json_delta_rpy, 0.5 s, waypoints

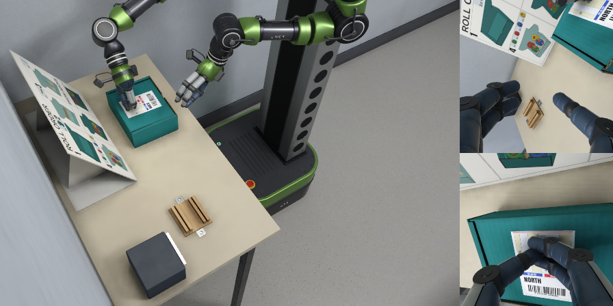R 591 0 86, 1 21 -98, -2 -98 -21, 0, tips 0 0 141, 12 -1 144, -12 1 144. L 476 148 187, 81 17 -56, -49 -32 -81, 40, tips 0 29 145, 12 -28 147, -12 -28 147. Base. Camera 879 905 1152, -35 -46 -82, -84 54 6

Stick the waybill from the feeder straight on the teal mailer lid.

{"right": {"position": {"x": 1.5, "y": -6.9, "z": 15.0}, "rotation": {"roll": -0.3, "pitch": 0.0, "yaw": -0.1}, "thumb": {"thumb_x": 0.0, "thumb_y": 18.2, "thumb_z": -11.6}, "index": {"index_x": 0.0, "index_y": -13.2, "index_z": -7.3}, "middle": {"middle_x": 0.0, "middle_y": -12.9, "middle_z": -6.7}}, "left": {"position": {"x": 2.8, "y": 0.6, "z": -2.0}, "rotation": {"roll": 0.0, "pitch": 0.1, "yaw": 0.0}, "thumb": {"thumb_x": 0.0, "thumb_y": 0.6, "thumb_z": -0.3}, "index": {"index_x": 0.0, "index_y": -0.1, "index_z": -0.1}, "middle": {"middle_x": 0.0, "middle_y": -0.1, "middle_z": -0.1}}, "base": {"forward": 0.3, "left": -0.6, "turn_left": 0.0}}
